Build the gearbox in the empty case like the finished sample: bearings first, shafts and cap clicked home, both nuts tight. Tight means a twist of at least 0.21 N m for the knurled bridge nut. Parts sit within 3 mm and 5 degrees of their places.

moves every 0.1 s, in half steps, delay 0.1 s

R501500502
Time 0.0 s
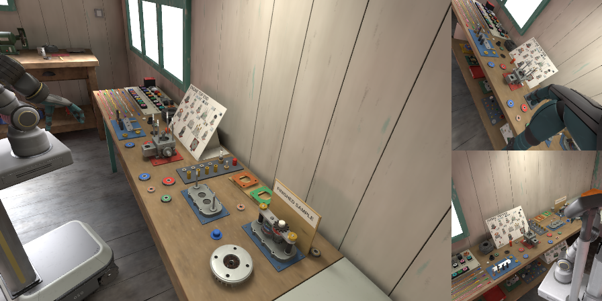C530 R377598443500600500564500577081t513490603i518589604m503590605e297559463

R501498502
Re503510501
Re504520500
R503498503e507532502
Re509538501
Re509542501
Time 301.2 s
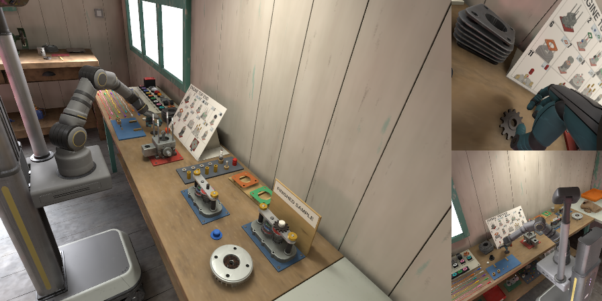C530 R410672593500600500599500515018t513518591i514560591m505537563e369583522

R501542497
R502534499
R502522499
R500510500
hold
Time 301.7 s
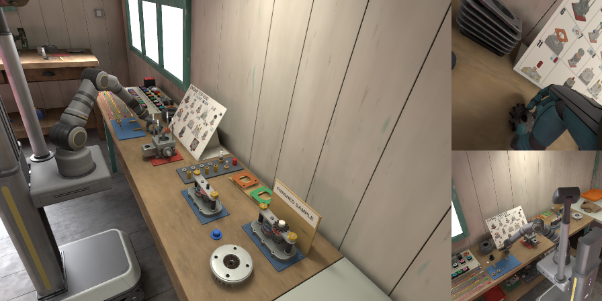C530 R410679593500600500599500515018t513518591i514560591m505537563e369585525

hold
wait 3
Rt501505500i500495500
hold
hold
Ri501495500
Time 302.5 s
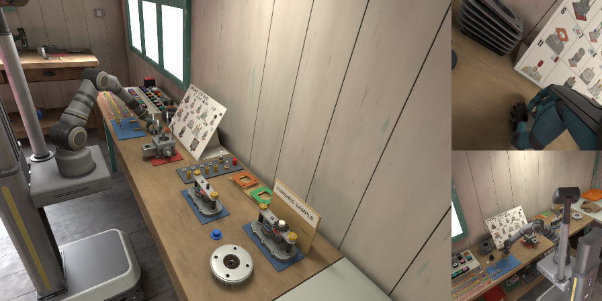C530 R409679593500600500599500515011t514522591i514556591m505537563e369586525

Rt500502500
Ri500495500
Rt500499500i500499500m500500499
Rt500501498i500497498m500500498
Rt501504498i501496498m500500497
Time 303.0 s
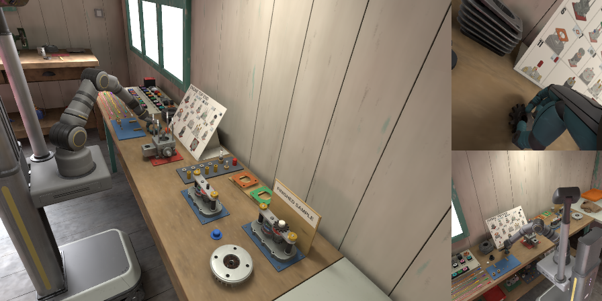C530 R409679593500600500599500515010t514522591i515553592m505537562e369585525

Rm500500497
R502496499t501506498i501495498m500500497
R502492499t500505498m500500497
R502486499
R501478497m500500497
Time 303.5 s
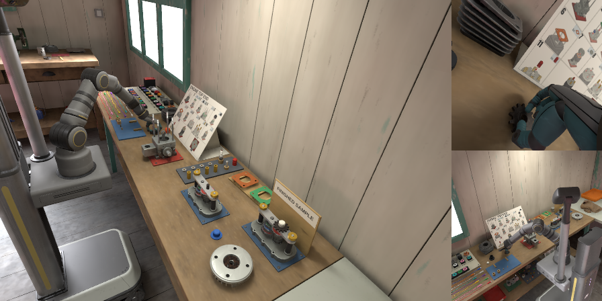C530 R409678593500600500599500515009t515523591i515553592m505537557e369585525

R506468500
R512454504
R521438509500498500500m500500498
R528424511500496500500
R537408512500494500500
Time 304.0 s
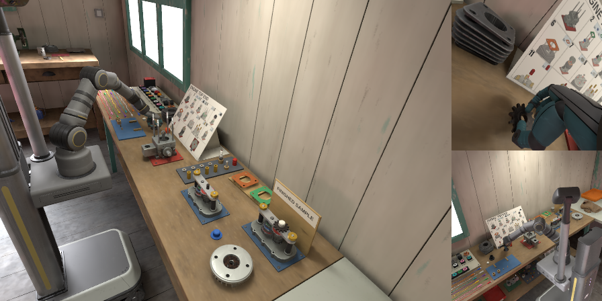C530 R412668595500600500599500516009t515523591i515553592m505537554e370582521

R543394512500494500500m500501498
R551380506502494499500
R560368501502492499500
R570364487500492500500
R581364470500492500500
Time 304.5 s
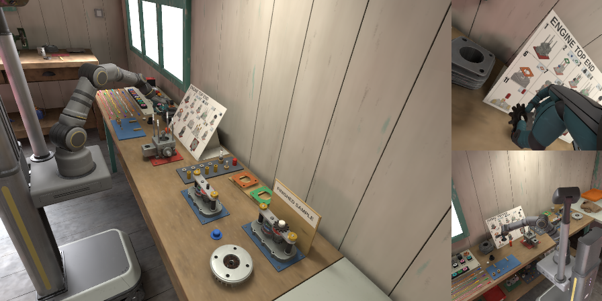C530 R423643596500600501598500521010t515523591i515553592m505538552e373578515

R592384444500492500500
R605414420500490500500
R612450399500490500500
R616478386500492500500
R613496379500492500500
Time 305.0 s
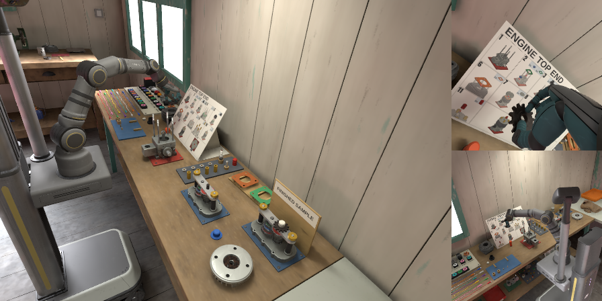C530 R445626579500600501596500528010t515523591i515553592m505538552e376573504

R609504374500492500500
R605506369502492499500
R601506364502492499500
R596504362500492500500
R590504358500492500500
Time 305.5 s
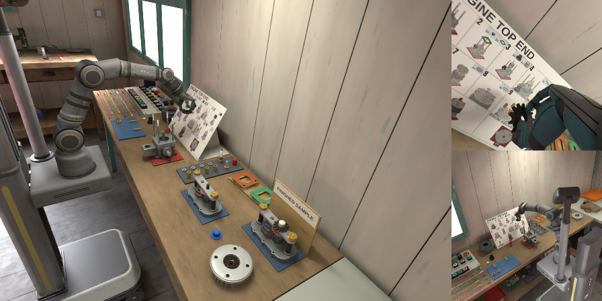C530 R464627554500600502594500533010t515523591i515553592m505538552e379571495

R583504356500490500500
R577506352500490500500
R572506349500490500500e529508446
R564506346500492500500e530510444
R559504343500492500500
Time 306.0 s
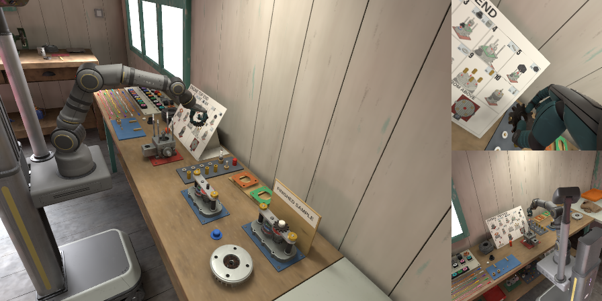C530 R481628522499600502592500539010t515523591i515553592m505538552e384571485

R554504341499492498500
R549504341500492500500
R547506339500492500500
R542506339500490500500
R538508339500490500500
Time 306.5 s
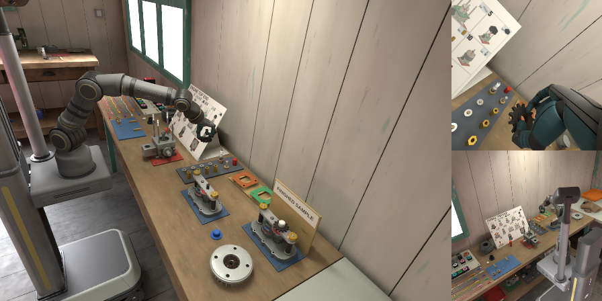C530 R492629488499600502590500545010t515523591i515553592m505538552e391575472

R534516340500490500500
R528530342500492500500
R521552357500494500500
R509576381499494498500
R498586415
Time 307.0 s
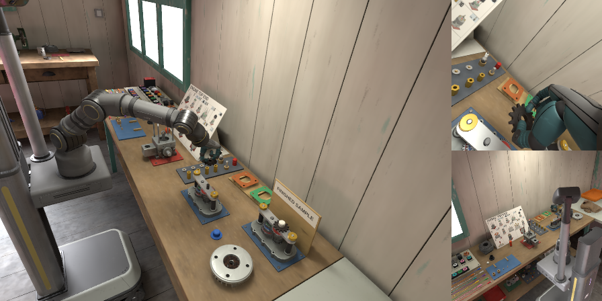C530 R498638453499600502586500551010t515523591i515553592m505538552e402589456

R493578452
R493554477
R496528495
hold
R501502502
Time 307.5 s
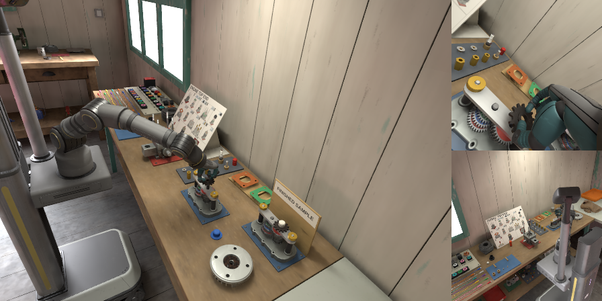C530 R496649446500600502586499552010t515523591i515553592m505538552e402591452

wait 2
R501500502499500503500
R501506502500500504500
R503510501
R503514501
R502512499501500502500
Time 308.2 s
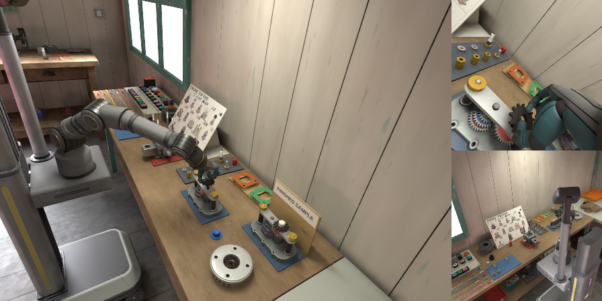C530 R497650446498600502586501551010t515523591i515553592m505538552e403592452

R500508500
hold
hold
hold
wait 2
R499500503
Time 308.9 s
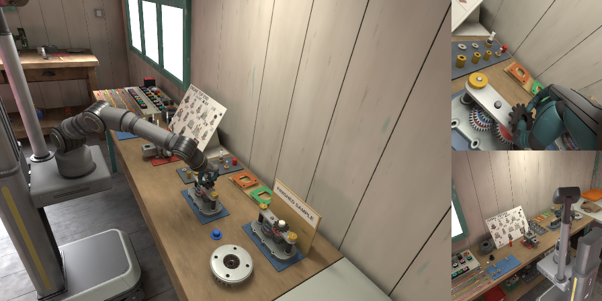C530 R497652446497600502586501551010t515523591i515553592m505538552e403593452

hold
hold
R499498503
hold
hold
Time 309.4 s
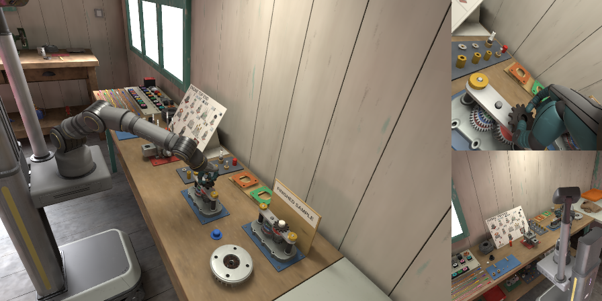C530 R497652446497600502586501551010t515523591i515553592m505538552e403593452

hold
hold
R500502500
R500508500
R500512500
R500514500
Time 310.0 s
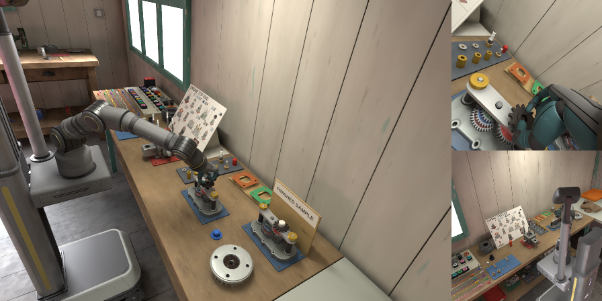C530 R496652446497600502586501552010t515523591i515553592m505538552e403593452

R500514500
R501514502
R501510502
hold
hold
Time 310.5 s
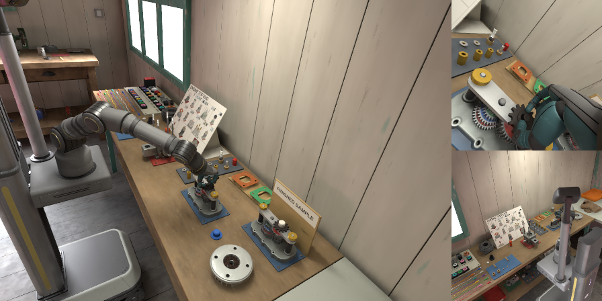C530 R497655446497600502586501552010t515523591i515553592m505538552e403594452

hold
Rt500503499i501496499
R498496501t500501500i500499500
R498492501t500499500i500501500
R500484500t500498500i500502500
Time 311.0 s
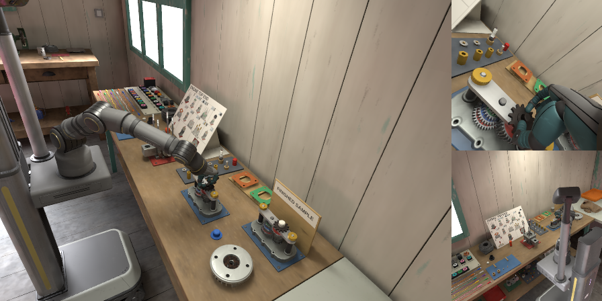C530 R496655446497600502586501552010t514523591i515553592m505538552e403594452

R501474502t500497500i500504500m500500501
R501462502t499492501i499509500m500499505
R501454502t498489501i498513499m500498506
R500454500t499485505i498516504m500499506
R500468500t499485510i498518511m500500505
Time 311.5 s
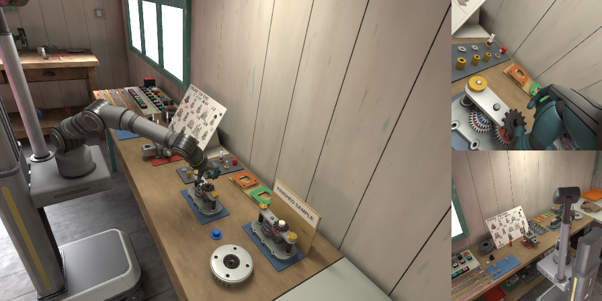C530 R497647446497600502586501551028t513511593i513567593m505536558e403592453

R500484500t500487511i500513512
Rt500492507i500506507m500500503
Ri500501502
Rm500500501
hold
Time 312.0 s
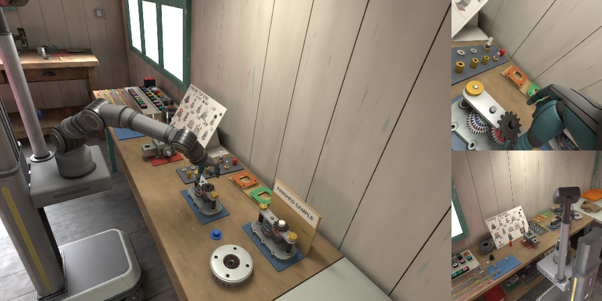C530 R496646446497600502586501551047t513498604i512580604m505536562e403592453

Rt500499500i501502500m500500503
Rt500496500i504504501m499504519
Rt500493500i505507500m499519535
Rt500493499i506505500m500546537
Rt500495499i504504499m501545523
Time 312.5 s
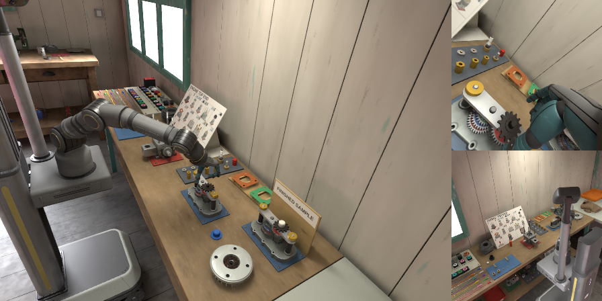C530 R496646446497600502586501551060t513493604i516586605m504545590e403592453

Rm501535508
Ri501501500m501517500
hold
hold
hold
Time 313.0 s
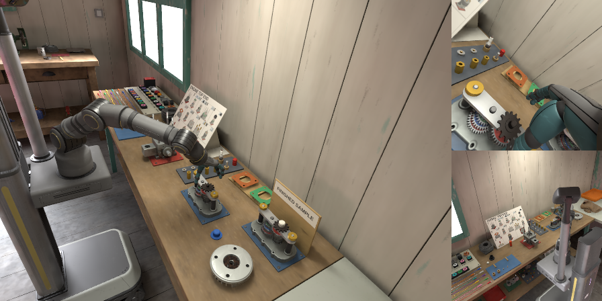C530 R496646446497600502586501551081t513490603i520589604m505590605e403592453

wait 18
R507478506t500511501i500495501m500494500
R511452511t500516501i500489501m500488500
R519414523t500516501i500487500m500487500
R521392533t500513500i500489500m500487500
R515394541t500513500i500489500m500488500
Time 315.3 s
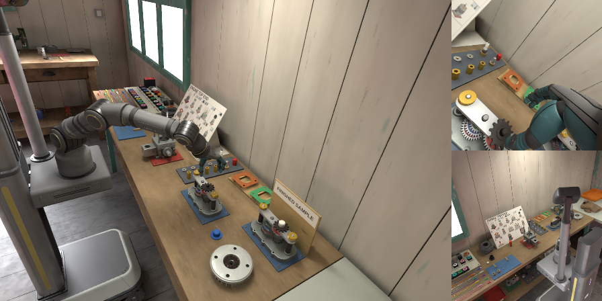C530 R499636448497600502586501552059t513505604i520576605m505578605e404593454

R507414542t500506500i500488500m500488500
R503430542t500506500i500490500m500490500
R502438540i500495500m500495500
R499444543t500502500i500499500m500499500
R493458550t500510498i500495499m500496499
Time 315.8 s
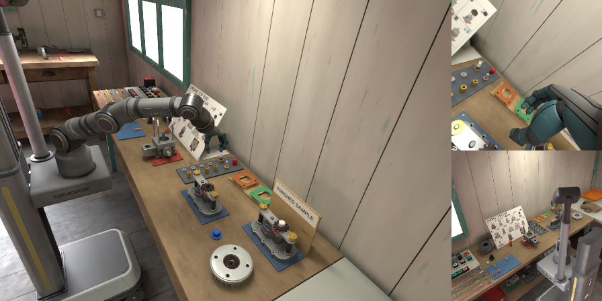C530 R500619457497600502586501551035t513515604i520563605m505563605e409598460

R488470554t500501500i500499500m500499500
R484476555t500509498i500494499m500495499
R485478557t500496501i500502501m500501501
R483480564
R473488593i500503500
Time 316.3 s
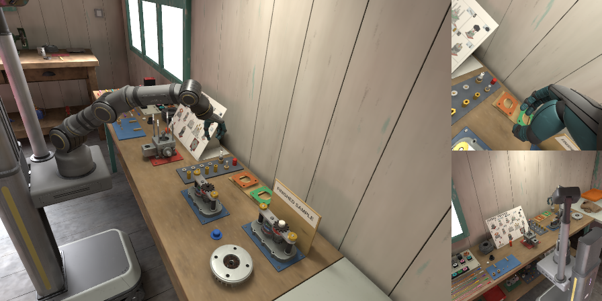C530 R498613468497600502586501551028t513520604i520560605m505561605e406590464

R461496625
R450504651
R444508660
R441510661
R438510660
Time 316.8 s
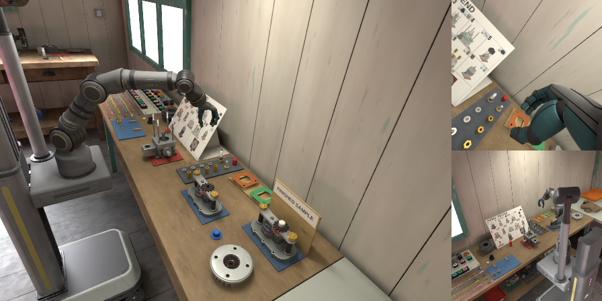C530 R488613500497600502586501551033t513517605i520562605m505562605e391575476

R437510658500498500500
R435510657500494500500
R430510654500490500500
R427510653500488500500
R422510651500486500500
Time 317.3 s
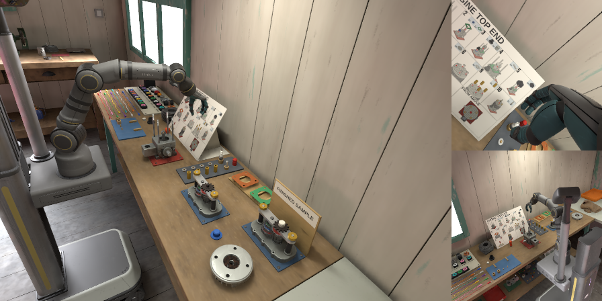C530 R476615531497600502584501554033t513517605i520562605m505562605e385571483

R419510650500486500500
R414510647502486499500
R411510644502486499500
R408510641499484498500
R405510640499484498500
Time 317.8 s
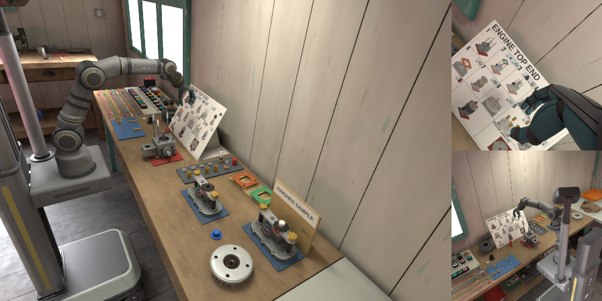C530 R458617563498600501578501563033t513517605i520562605m505562605e381571492

R402510637500484500500
R399510634500486500500
R395510631500486500500
R391508631502486499500e498530563
R388510627502486499500
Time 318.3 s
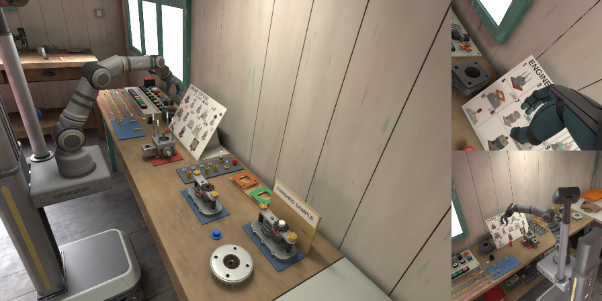C530 R437619593498600500571501571033t513517605i520562605m505562605e381574503

R386508624502486499500
R384510623499484498500
R382512619499484498500
R383524614500484500500
R384542607502486499500
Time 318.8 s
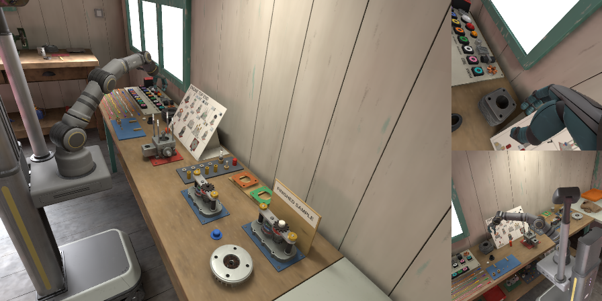C530 R410622622499600499561501579033t513517605i520562605m505562605e376589525

R392574589502486499500
R404604568502486499500
R420630543502486499500
R431644521502486499500
R444646504500486500500
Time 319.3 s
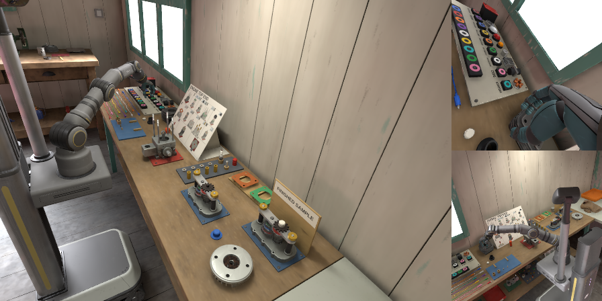C530 R390645637500600500553500585033t513517605i520562605m505562605e369599535

R454638492500488500500
R468612488
R481584490
R492546495
R497520497
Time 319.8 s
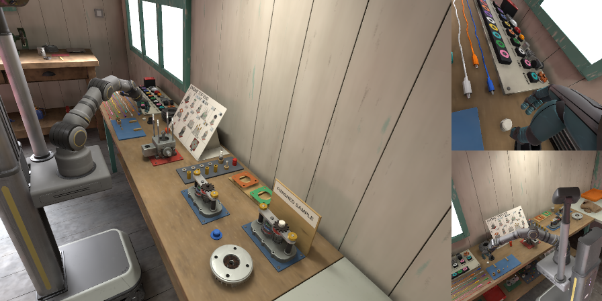C530 R382668636500600499548500588033t513517605i520562605m505562605e368600536

hold
hold
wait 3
R504498499
hold
R503498497
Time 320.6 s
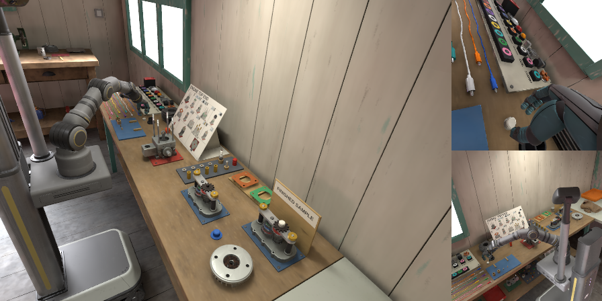C530 R382668636500600500548500588033t513517605i520562605m505562605e368600536

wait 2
R502498499
hold
R502508499
R501526502
R501540502
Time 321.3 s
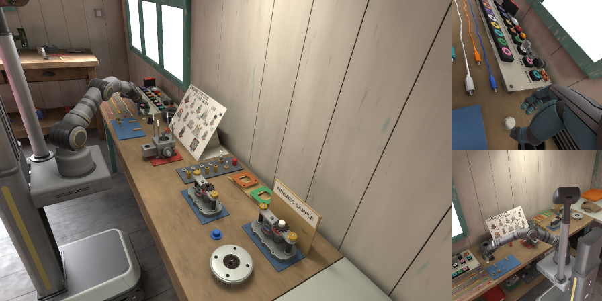C530 R383668635500600500548500587033t513517605i520562605m505562605e368600536

R501546502
R502536499
hold
hold
hold
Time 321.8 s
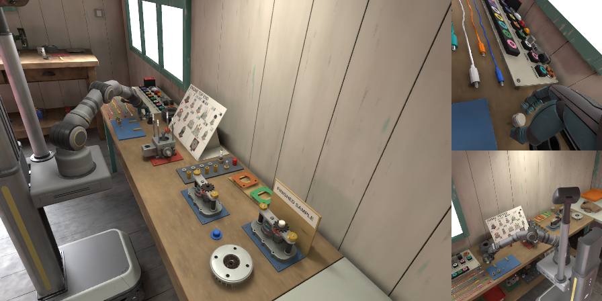C530 R383676636500600500548500587033t513517605i520562605m505562605e368604537

hold
Rt500506500i500496500m500495500
hold
Rt500506500i500496500m500494500
Rt500505500i500496500m500494500
Rt500504500i500496500m500494500
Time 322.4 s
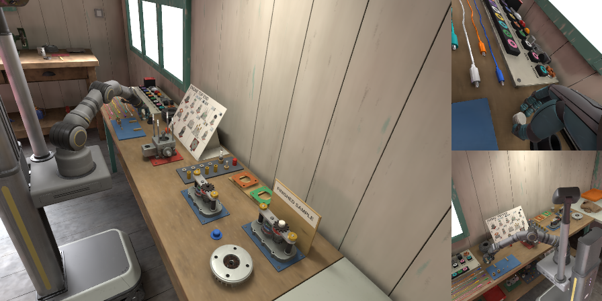C530 R383676636500600500548500587021t513523605i520557605m505556606e368604537

Rt500504500i500496500m500494500
Ri500496501
Rt499500499i500496500m500500499
Ri500495500
Rt500505499i500498499m500496499
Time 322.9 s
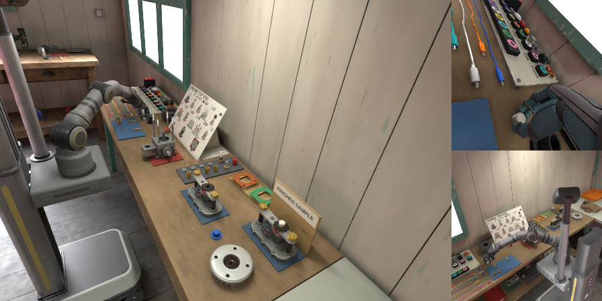C530 R383676636500600500548500587016t513524605i520553606m505553606e368604537

Rt501511498i500498499m500494499
Rt501509498m500495499
R502492499t501509498
R502480499i499497499m499495498
R507452502i499496499
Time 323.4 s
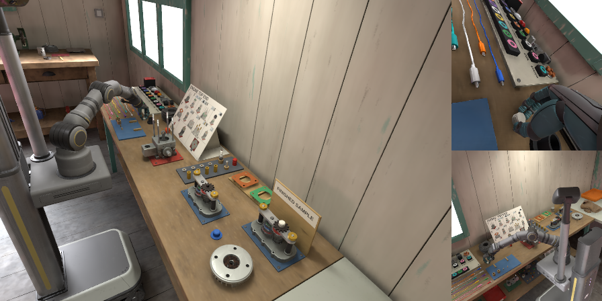C530 R383676636500600500548500588014t513525605i520553605m506552606e368603537

R520420508502504499500
R536388510502506499500
R550362507500510500500t501509498m500494498
R563352496501510502500
R573352479501510502500
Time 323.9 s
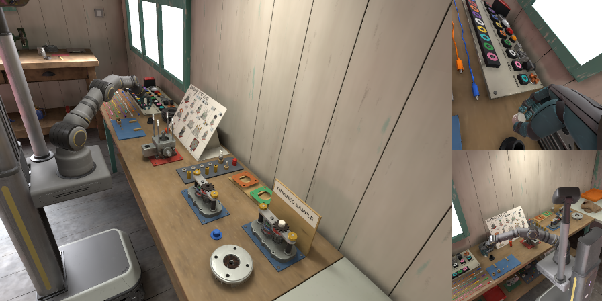C530 R390652637500600500552500585014t513525605i520553605m505551606e370600535

R589370454500510500500
R602396430500510500500
R614432406500510500500e549422424
R619466391500510500500t500510497m500494497e548422412
R622490382500510500500
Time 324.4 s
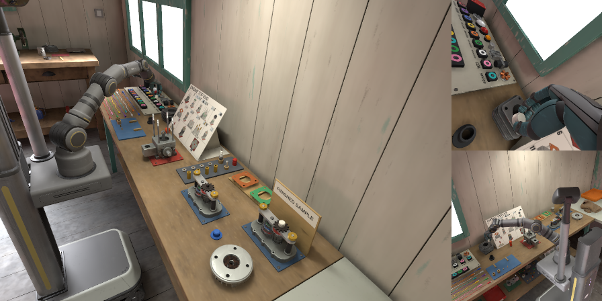C530 R412632622500600501559499581014t513525605i520553605m505551606e378587523

R619502379498510501500
R618506375498512501500i499495498
R616506371498512501500t500511497
R613504368500512500500
R608504366500510500500i499496499
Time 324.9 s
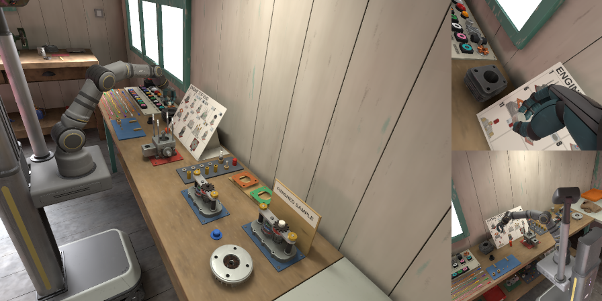C530 R434633598500600500564500577014t513525605i520552605m505551606e383578509

R603504363500510500500
R600506362498510501500
R597506359498510501500
R594506356498510501500
R588504352500510500500
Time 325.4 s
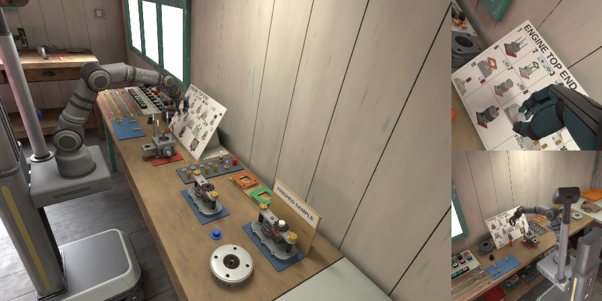C530 R457634566500600500570500571014t513525605i520553605m505551606e385573492

R583506350500510500500
R577506347500510500500
R573506347500510500500
R570504344500512500500
R565506343498512501500
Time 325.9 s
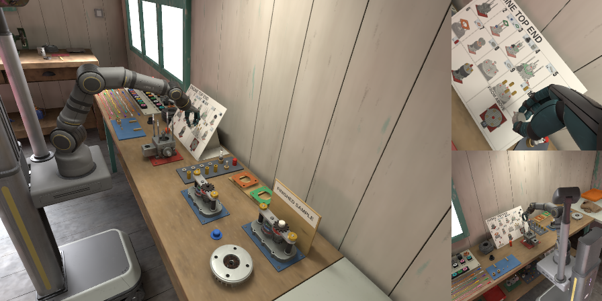C530 R472635536500600501575499566014t513525605i520553605m505551606e386572483

R562506340498510501500e516508445
R558506340498510501500
R555504339500510500500
R550504338500510500500
R548506337499510498500
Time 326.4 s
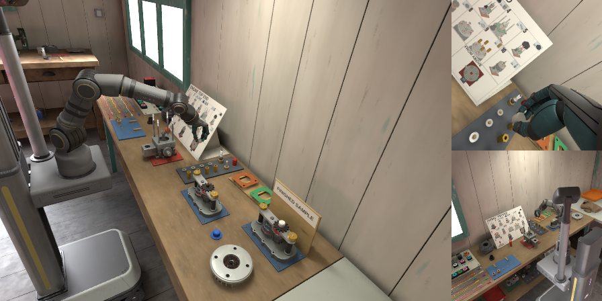C530 R484636502499600501580500560014t513525605i520553605m505551606e389574471

R545506336499510498500
R543508336500512500500
R541510335498512501500
R537520343498510501500
R533530353
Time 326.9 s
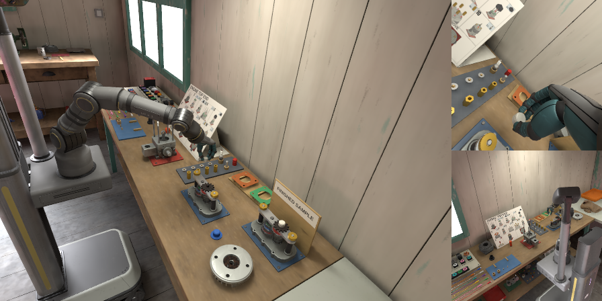C530 R493638466500600501584500554014t513525605i520553605m505551606e395580460

R524542382500504500500
R517550419
R508542459t500510497m500493497
R503526486
hold
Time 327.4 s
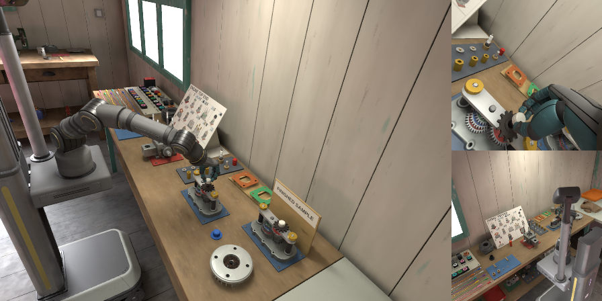C530 R497647446500600501586500552014t513525605i520552605m505551606e401591451

hold
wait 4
R499500503
hold
hold
hold
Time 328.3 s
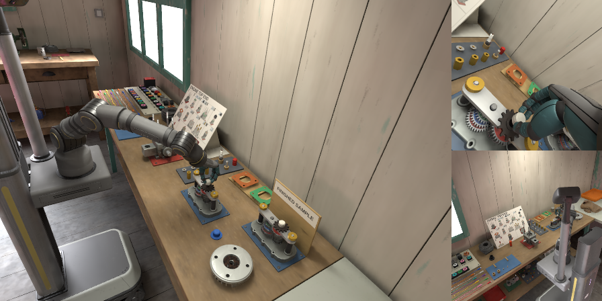C530 R497648446500600501586500551014t513525605i520552605m506551605e401592451

hold
R500500500501500497500
R499502498503500497500
R499506498
R499508498
R501508502
hold
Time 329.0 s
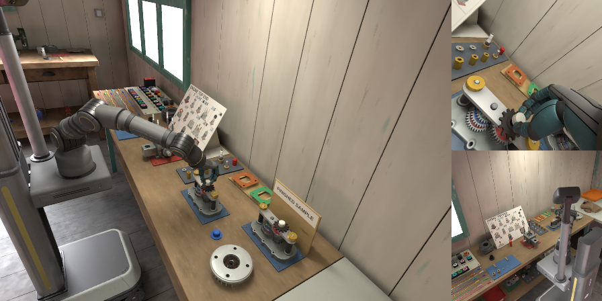C530 R497648446501600502586498551014t513525605i520552605m506551605e401591450

R501502502
hold
hold
R500504500
R500508500
hold
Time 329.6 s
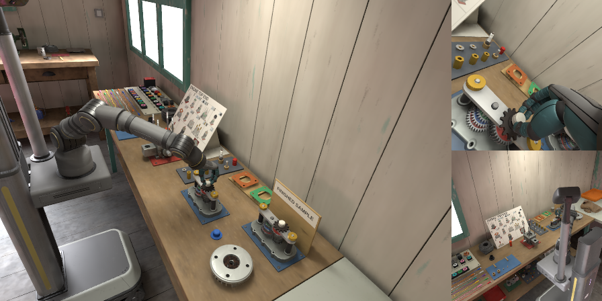C530 R497650446501600502586498551014t513525605i520552605m506551605e401592450

R501504502
hold
hold
R500498500t500505499i500498500m500496499
R500496500t500501500i500501500m500500501
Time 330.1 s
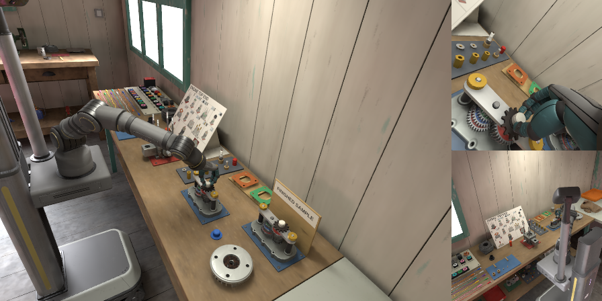C530 R497650446501600502586498551014t513525605i520552605m506551605e401592450

R500492500t500499500m500501500
R501488502t500498500i500502500m500501500
R501480502498500501500t500498500i500502500m500502499
R499476503496500501500t500497500i500503500m500503500
R498480501t500494500i500507500m500509500
